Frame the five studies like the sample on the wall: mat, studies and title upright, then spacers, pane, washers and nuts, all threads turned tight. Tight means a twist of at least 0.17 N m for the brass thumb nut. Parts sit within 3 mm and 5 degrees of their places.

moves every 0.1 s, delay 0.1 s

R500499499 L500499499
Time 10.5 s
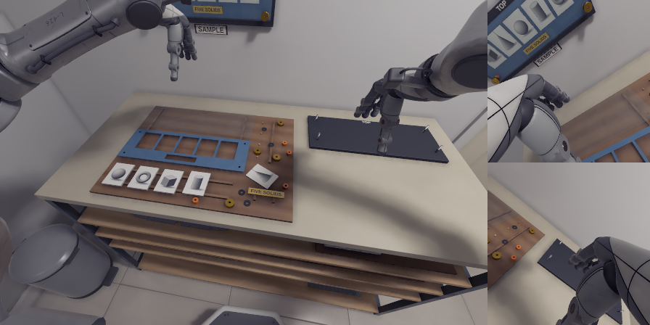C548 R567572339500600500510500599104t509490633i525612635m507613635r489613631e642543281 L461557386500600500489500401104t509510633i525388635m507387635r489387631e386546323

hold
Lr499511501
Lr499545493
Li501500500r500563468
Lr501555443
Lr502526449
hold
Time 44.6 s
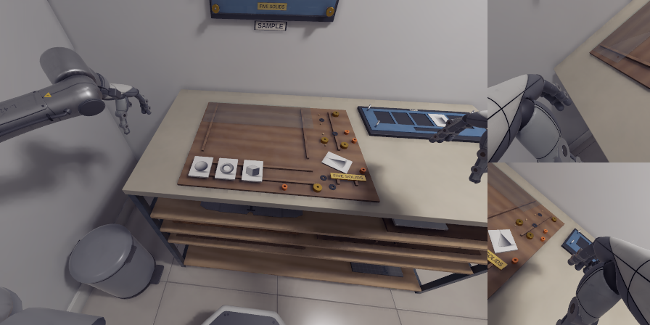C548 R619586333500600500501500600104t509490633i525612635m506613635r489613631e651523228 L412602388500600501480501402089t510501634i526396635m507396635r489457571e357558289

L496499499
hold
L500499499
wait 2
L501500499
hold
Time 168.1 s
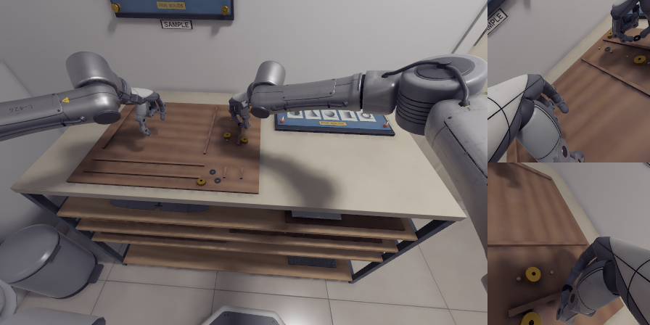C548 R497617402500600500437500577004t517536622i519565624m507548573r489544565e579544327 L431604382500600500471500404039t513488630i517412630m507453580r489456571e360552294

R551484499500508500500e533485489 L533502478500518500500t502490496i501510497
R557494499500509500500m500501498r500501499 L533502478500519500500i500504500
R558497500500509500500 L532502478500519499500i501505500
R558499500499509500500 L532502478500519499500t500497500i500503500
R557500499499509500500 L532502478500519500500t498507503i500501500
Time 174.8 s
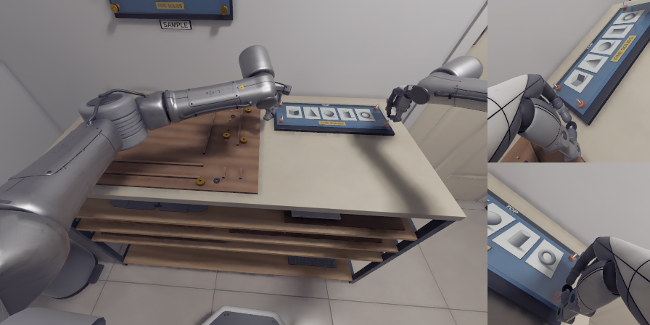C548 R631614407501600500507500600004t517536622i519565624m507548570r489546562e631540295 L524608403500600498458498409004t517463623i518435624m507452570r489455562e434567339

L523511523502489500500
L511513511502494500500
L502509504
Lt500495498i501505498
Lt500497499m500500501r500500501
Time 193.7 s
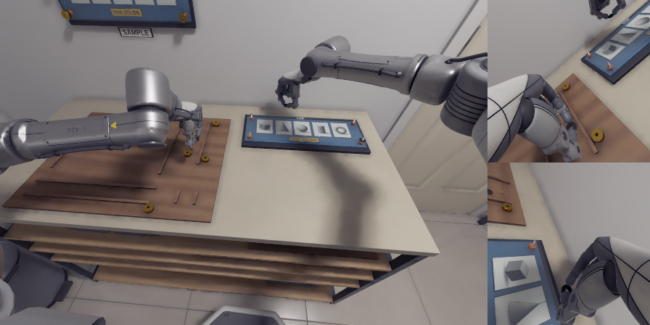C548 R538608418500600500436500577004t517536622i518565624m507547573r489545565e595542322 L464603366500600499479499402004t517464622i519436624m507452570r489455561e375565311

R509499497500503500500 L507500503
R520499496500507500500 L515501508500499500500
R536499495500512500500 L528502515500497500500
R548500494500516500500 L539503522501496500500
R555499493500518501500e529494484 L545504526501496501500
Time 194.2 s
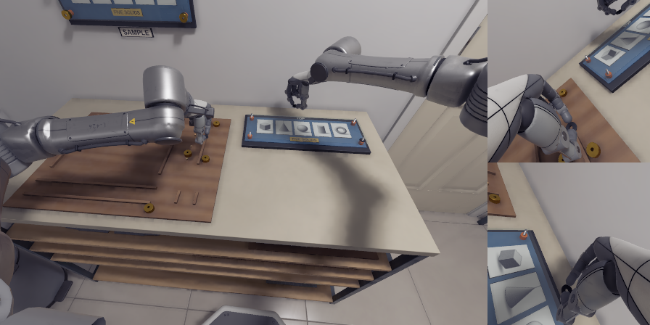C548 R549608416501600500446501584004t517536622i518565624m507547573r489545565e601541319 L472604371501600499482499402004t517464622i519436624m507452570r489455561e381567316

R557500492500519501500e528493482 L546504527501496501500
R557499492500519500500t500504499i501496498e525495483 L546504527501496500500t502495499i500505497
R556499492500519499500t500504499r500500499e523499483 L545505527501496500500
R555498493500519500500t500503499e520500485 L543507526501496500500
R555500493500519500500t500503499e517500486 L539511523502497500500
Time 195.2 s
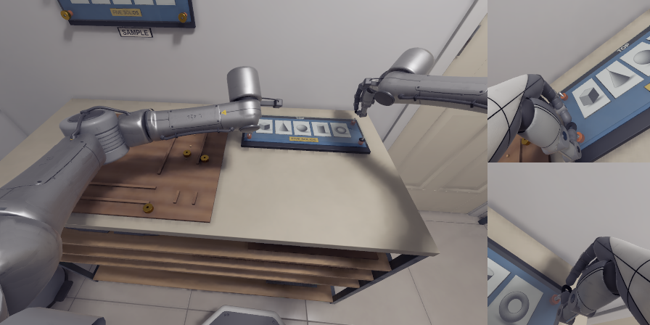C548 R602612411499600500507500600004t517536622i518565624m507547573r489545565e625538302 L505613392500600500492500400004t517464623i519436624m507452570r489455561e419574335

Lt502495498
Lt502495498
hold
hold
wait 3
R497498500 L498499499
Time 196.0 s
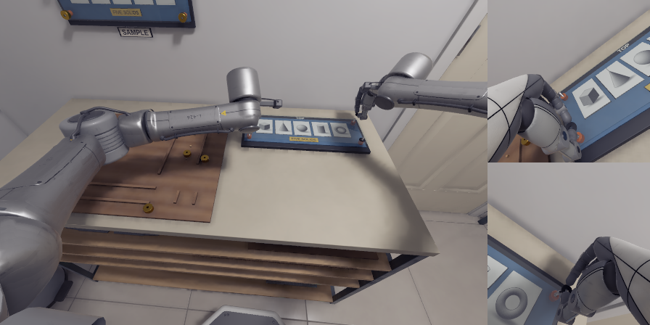C548 R603613410500600500508500600004t517536622i518565624m507547573r489545565e625540301 L505613392500600500492500400004t517464623i519436624m507452570r489455561e419575334

hold
hold
hold
R497502499501500500500 L496502499
R495505499 L494505499
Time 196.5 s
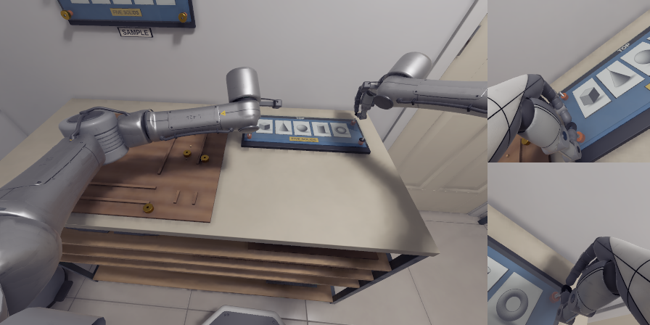C548 R602613411500600500508500600004t517536622i518565624m507547573r489545565e625540302 L505613392500600500492500400004t517464623i519436624m507452570r489455561e419575334

R496506499 L496506499
R498505499 L498506499
R499506499 L499506499
R499506498 L499505499
R500505499 L499506499
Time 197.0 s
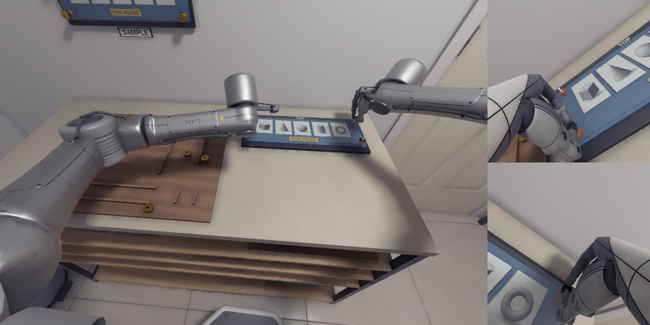C548 R601617411500600500508500600004t517536622i518564624m507547573r489545565e624542302 L503617392500600500492500400004t517464623i519436623m507452570r489455561e418577333

R500505499 L499506499499500500500t502496499i501503499
R499506499t500501500i500499500 L500505499t500499500i500501500
R499505499t500499500i500501500 L500504500t500501500i500499500
R500503499e496502504
R500501499t500498500i500503500m500500501r500500501e496500504 Lt500502500i500498500
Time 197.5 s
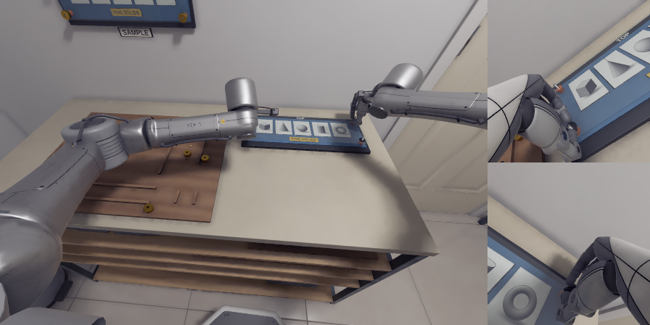C548 R601620411500600501508500600004t517536622i519564624m507547573r489545565e624544303 L503620392500600499492499400005t517465623i519436623m507452570r489455561e419578333

Rt499495500i499506500m500500502r500499503
R499499498t499494500i499506499m500500505r500499504 Lt499504500i499496500
Rt499496500m500500505r500499504 Lt499505500i499493500m500500503r500501503
Ri500502500m500500504 Li499492500m500501506r500501506
Rm500500503r500500502 Li499493501m500500507r500502507
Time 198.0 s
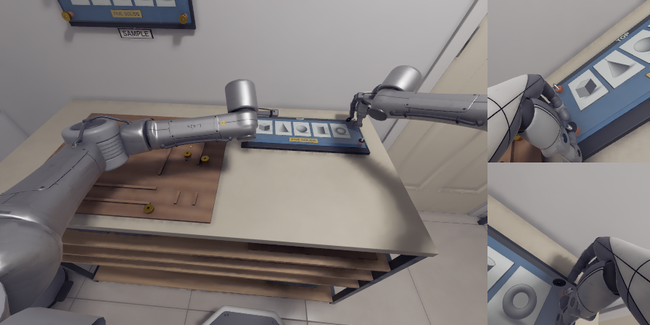C548 R601621411500600501508499600013t516530622i518571623m507547578r489543570e624544303 L503621392500600499492499400012t516469623i518430623m507453572r489455563e418579333

Lm500500506r500501506
Li499497501m500500504
Lr500500502
L499500499
Li500499501m499500501r500500501
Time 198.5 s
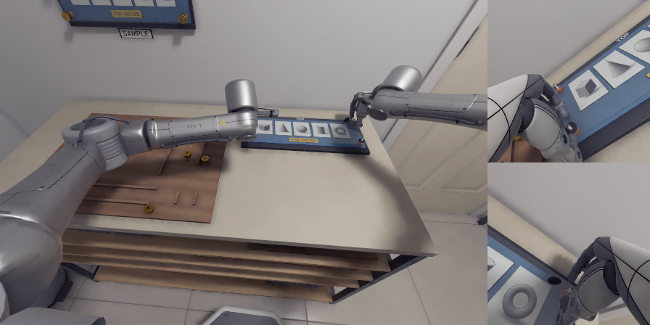C548 R601621411500600501508499600013t516530622i518572624m507547580r489544571e624544303 L503621392500600499492499400015t516471623i517426623m507453579r489457570e418579333

Li500500501
R499498499 Lm500500501
R499493499
R498489499 Li500501500
R492489498
R487492497
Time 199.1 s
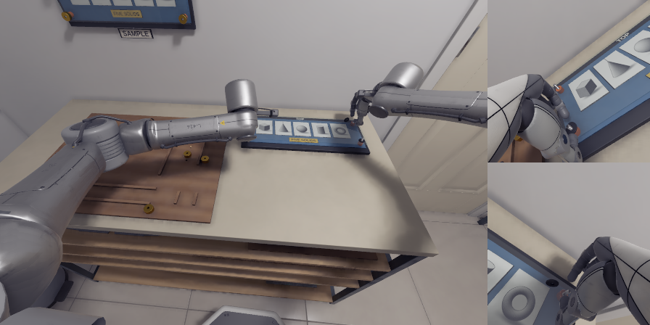C548 R601619411500600501508499600013t516530622i518572624m507547580r489544571e624543303 L503621392500600500492500400015t516471623i518427624m507453580r489457571e418579333

R483495496
R483498495 Li500501501
R487499493
R494499492 Li500501501
R499499492
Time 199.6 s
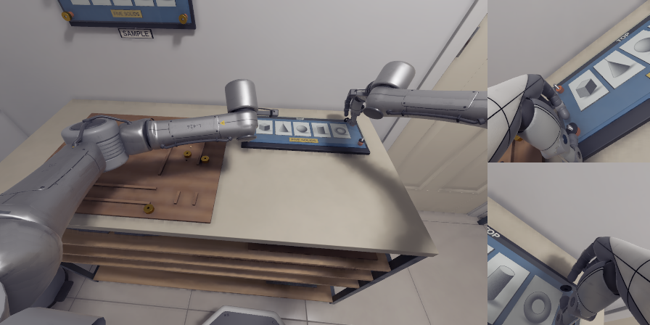C548 R594617409500600501508499600013t516530622i518572624m507547580r489544571e624543303 L504621392500600500492500400014t516471623i518428624m507453580r489457571e419579333

R501499493
R501499494
hold
R501495500
R502490503
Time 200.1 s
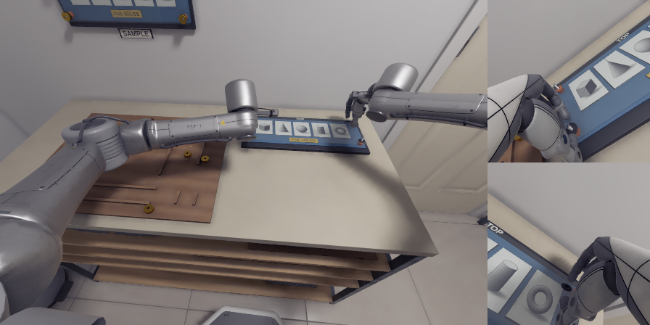C548 R595617406500600501508499600013t516530622i518572624m507547580r489544571e626542301 L503621392500600500492500400014t516471623i518428624m507453580r489457571e418579333

R502487504e494492505 Li499501500
R501488504
hold
hold
R500499499
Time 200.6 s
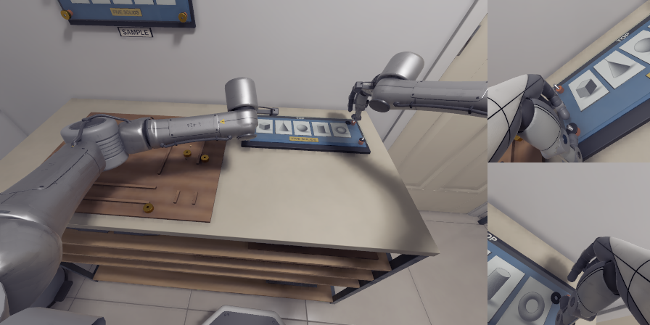C548 R596612408500600501508499600013t516530622i518572624m507547580r489544571e625538301 L504620392500600500492500400014t516471623i518428624m507453580r489457571e418578333

hold
hold
hold
Li500500499
hold
hold
hold
Li499500501
Lt500499500
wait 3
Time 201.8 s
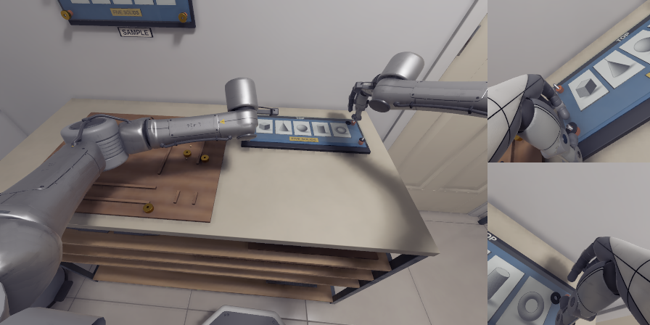C548 R596612408500600501508499600013t516530622i518572624m507547580r489544571e625538301 L503620392500600499492499400013t516470623i518428623m507453580r489457571e418578333

hold
hold
hold
hold
hold
hold
hold
hold
hold
hold
hold
hold
hold
Li499499501
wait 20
L499499499
R498499498500501500500t500498500i500502500 L499494499e501494502
R498499498500502500500 L498486500500499500500
R497498497500503500500 L492474501501497500500
L485468503500494500500i500501499
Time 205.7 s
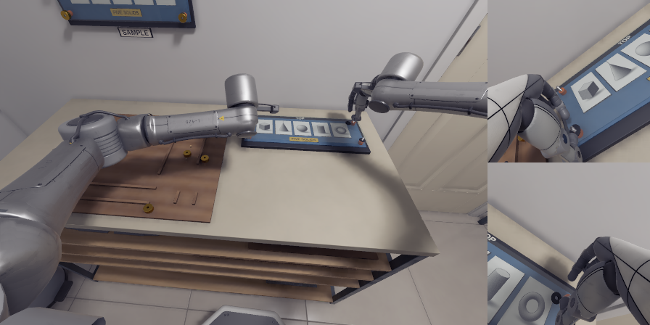C548 R595612408500600500510500599016t516528622i518574624m507547580r489544571e625538301 L503616392500600499493499400013t516470623i517427624m507453580r489457571e418576333

R498498498 L473475506500489500500
L463487508500485500500t500501499i500500499
L457496510500483500500t500502500i500498500e483496496
L457499510500482501500
L458499510500482501500t500502500
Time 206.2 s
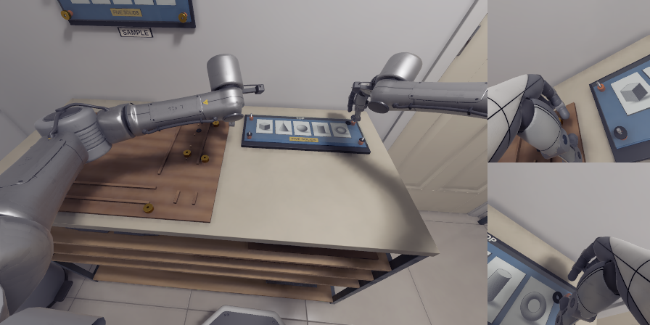C548 R595612408500600500511500599016t516528622i518574624m507547580r489544571e625538301 L486608397500600500517500401015t516471622i518427624m507453580r489457571e411572333

L458499510500483500500
L458501509500483500500
L458503509500483501500e490499496
L462512508500484501500e491502495
L468519507500487501500
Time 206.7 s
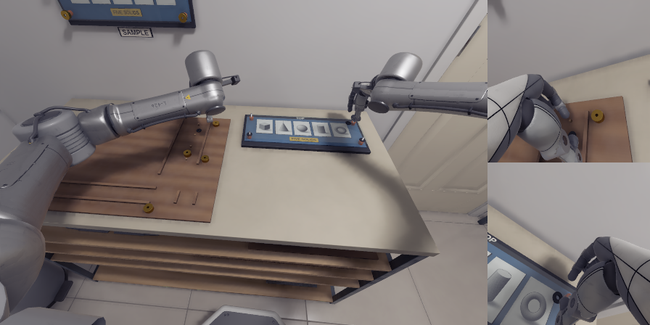C548 R595612408500600500511500599016t516528622i518574624m507547580r489544571e625538301 L464609402500600500547500412017t516473622i518426624m507453580r489457571e403572329

L481521504500492500500
L493516501
L499508499
L500502499
hold
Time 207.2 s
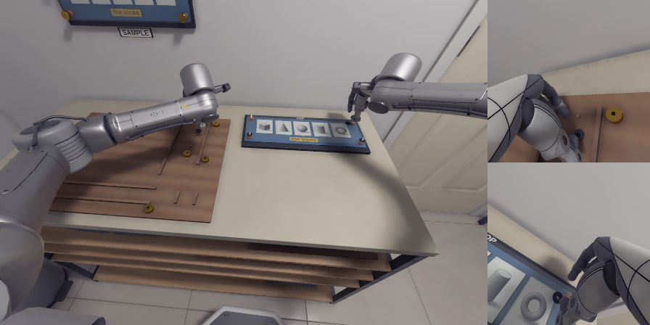C548 R595612408500600500511500599016t516528622i518574624m507547580r489544571e625538301 L457618404500600499555499417017t516473622i518426624m507453580r489457571e401576327

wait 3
R500499498 L500499499
hold
L500499499
R500499499
L500499499
R500500499 L500500499
R500505499499501499500 L499505498
R500511499 L498511497
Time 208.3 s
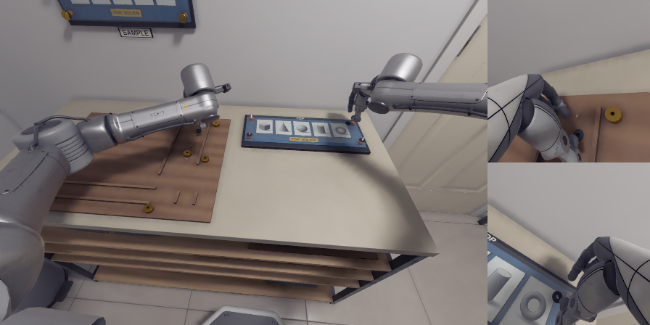C548 R595612407500600500511500599016t516528622i518574624m507547580r489544571e626538301 L458618404500600500555499417017t516473622i518426624m507453580r489457571e401576327

R499516499 L498516498501500501500
R499517499t500501500i500498500 L499517499t500499500i500502500
R499513499t501505500i500494500 L500513499t501495500i501505500
R500507499t501508500i500491500 L499508499t501492500i501509500
Rt502510500i501495500 Lt502490500i501505500
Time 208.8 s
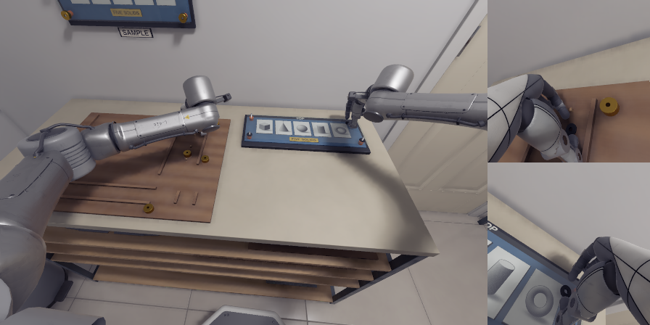C548 R595620407500600499512501599014t516529622i518572624m507547580r489544571e625543302 L457625403499600500555501417015t516471622i518428624m507453580r489457571e401580326

Rt501504500i501495500 Lt501495500i500505500
R499500499i500498500 Lt500496500i500505500
Rt500502499i500495498m500500499r500500499 Lt500498500
Rt500505499i500495498m500500496r500500497 Lt500497500i500503499m500500499
Ri501495498 Lt500495498i501505497m500500497r500500497
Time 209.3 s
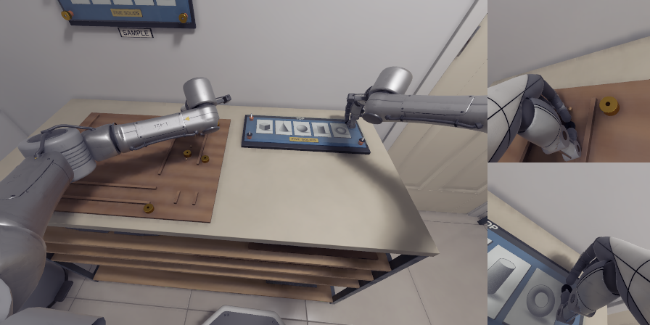C548 R595621408501600500512500599004t517536622i518565624m507547580r489544571e625544303 L457626404499600501555501417003t517463622i518434624m507453580r489457571e401580326

Rm500500496r500500497 Lm500500496
Rm500500497r500500497 Lt501494498i501506498r500500497
R500498499i500496498m500500497r500500497 L500499498m500500497r500500497
R500494499t500503499i500497499m500500497r500500497 L500494498m500500497r500500497
R501488499m500501498r500501498 L501485499m500500497r500500497
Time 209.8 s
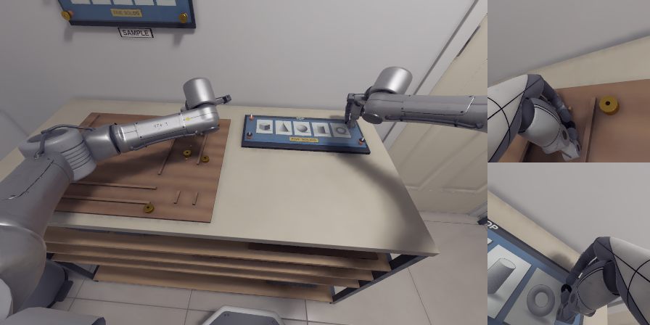C548 R595621408501600499512501599004t517536623i518565624m507547574r489544566e625544303 L457626404499600500555501417003t518462622i518433624m507453576r489457567e401580326

R507482502501499500500 L503471500500502499500m500500497r500499497e502484507
R514480505501497500500t500504498r500501500 L509462501500504500500e504479509
R516487506500497500500 L521463506500508500500m500500497r500499498
R513495505500498500500 L535473509499513500500
R507499503t500503499m500500501r500500501 L542485511499516500500m500499498r500499499
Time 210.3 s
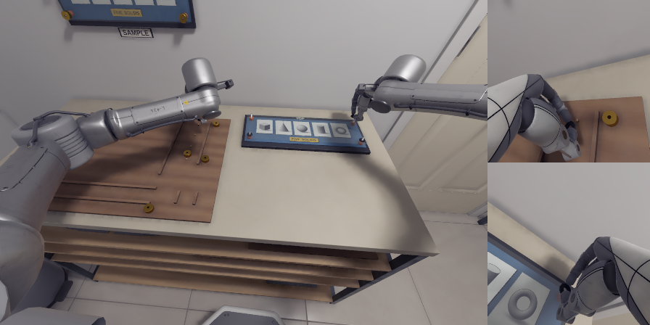C548 R600614410501600500509500600003t517537622i518565624m507548572r489545564e625540302 L462612405500600501550501413003t518462622i518434624m507453572r489456563e403573329

Ri501498499 L544494512500517500500
R499498499t500498502i500500501m499499508r500499507 L544498512501517499500e528494511
Rt500499501i500500501r500499506 L544499511501518499500
Rt500502500i500497499m500500503r500499502 L544499511501518499500
Rt500501500i499500500m500501502r500500501 L545501511501517499500
